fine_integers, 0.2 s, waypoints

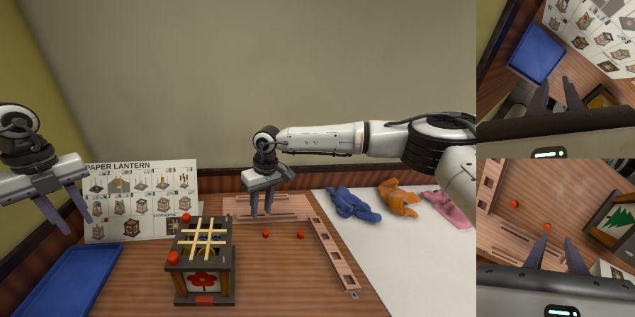R 528 -207 938, -1 0 -100, -17 99 0, 40. L 540 280 1027, -1 0 -100, 55 -84 0, 32. Base. Camera 157 -25 1375, 83 -23 -50, -27 -96 0
52824,-20669,93799,2639,-31245,-44,4019,54022,27955,102655,-30090,-9019,92,3216,0,0,0

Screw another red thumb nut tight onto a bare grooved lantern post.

52978,-22987,89156,5759,-30871,-28,4019,54028,27979,102643,-30085,-9018,94,3177,17,7,4
